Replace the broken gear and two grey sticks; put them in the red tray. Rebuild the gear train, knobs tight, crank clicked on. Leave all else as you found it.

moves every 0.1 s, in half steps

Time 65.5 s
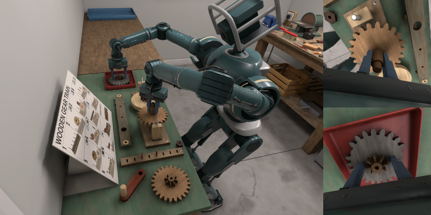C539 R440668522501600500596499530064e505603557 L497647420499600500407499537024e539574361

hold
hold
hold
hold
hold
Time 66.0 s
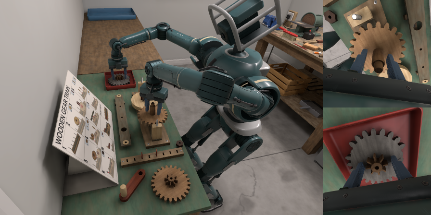C539 R440668522501600500596499530064e505603557 L498647420499600500407499537046e539574361

R500486500 L498484499
R500462500 L498458499
R505440491499502502460 L500434500500502500500
R515430476500508500460 L500418500
R528432453500516500460e504466495 L502426490500514500463
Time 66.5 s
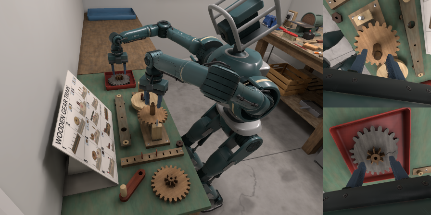C539 R441658519500600499596500527052e506599558 L498635420499600500407499538046e542570361

R541442428500524500460 L503448475498536499500
R553450413500530500467 L504478459498560499500
R556454405500532500500 L506502447500580500500
R556454405500532500500 L507518441500592500500
R556456405501534498500e489462466 L508522437498596499500
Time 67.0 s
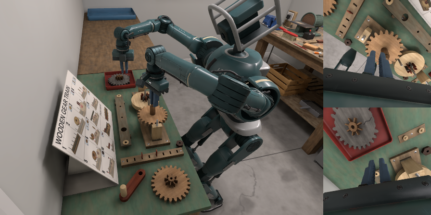C539 R454644498500600500600500502010e506591554 L499630409499600500442499582009e547574351

R558462404501534498500 L508522437498598499500
R559476402500534500500 L508520437498600499500e525536454
R559494402500534500500 L506524436498600499500e528534457
R559514402500534500500 L508530437498600499500e530538458
R556530403500534500500 L508540437500598500500e530544458
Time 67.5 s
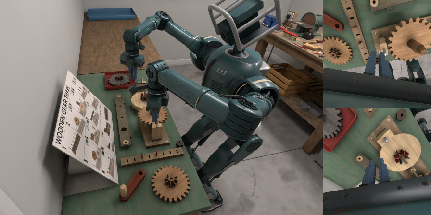C539 R470640472500600500596500472010e501583541 L501636393499600500528500596009e554584339

R554540409500532500500 L508550437500598500500e531546460
R547538423500528500500 L508560437498598499500e530546464
R536530443498522499500 L508566437498596499500e531546469
R521516465498512499500 L506562447498584499500
R509508486 L505548462500564500500
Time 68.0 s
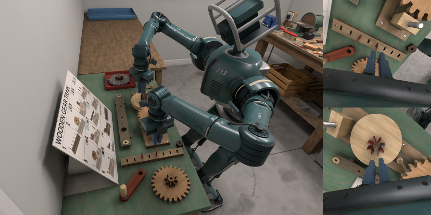C539 R481648455500600501588500452010e497581528 L503652377499600500590500543009e562596330

L504528478500538500500
L502512490500516500500
hold
hold
R498500499500502500500
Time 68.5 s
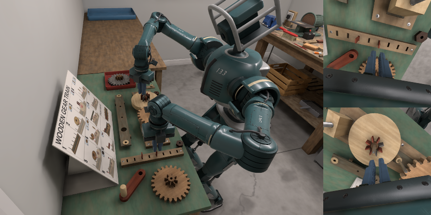C539 R482648454500600500587500452010e497581527 L504655374499600501596500526009e564599329

hold
R500500500
R500508500 L501508503
R500524500500498500500 L503524503
R500540500 L503540503
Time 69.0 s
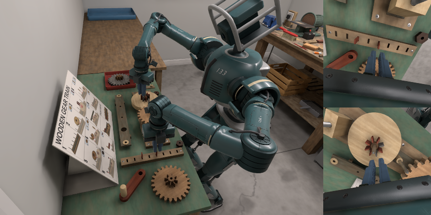C539 R481650454500600500587500451010e496582527 L504657374499600501596501527009e564600329

R500548500500498500500 L501548503501500498500
R500544500 L499542502
R500534500 L500532500
R500520500 L500520500
R502508501 L502510501
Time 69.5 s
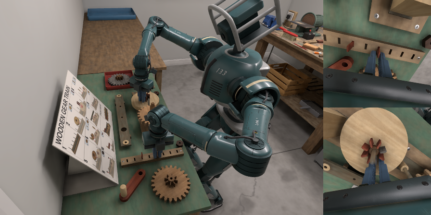C539 R481660454500600500588500452010e494587526 L504667375500600501596500527009e562603329

hold
hold
R498500499500500500490 L500500500500500500491
hold
R500500500
